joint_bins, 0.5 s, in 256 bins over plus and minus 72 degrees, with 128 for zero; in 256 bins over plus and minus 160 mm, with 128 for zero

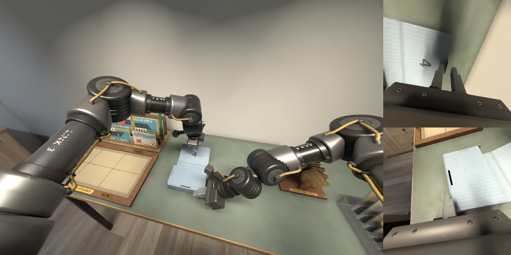R joints 92 25 -118 131 -21 -25 -88, 374 14 30, 9 69 -72, 99 -12 1, 0. L joints 101 5 -109 87 -66 -12 75, 624 38 64, 42 -5 -91, 90 -11 42, 18. Torso joints 659. Base. Camera 134 9 548, 79 8 -61, 11 -99 0

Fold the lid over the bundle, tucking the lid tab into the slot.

128 128 128 128 128 128 128 0 120 115 118 74 122 171 90 0 128 128 128 128
